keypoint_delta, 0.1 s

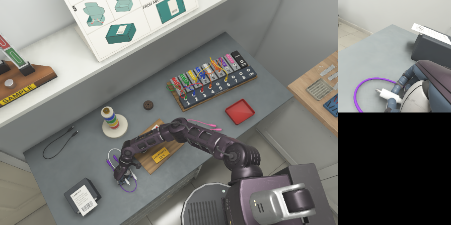R -235 1252 207, 22 93 -30, -80 0 -60, 2, tips 14 26 90, 16 45 92, 6 37 55, -8 34 49, -18 34 44. Base. Camera 1261, -2 91 42, 100 2 0

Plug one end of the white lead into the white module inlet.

R500500500496499498503499504t501506497i501493496m500500499r500500499l500500500 B500500500
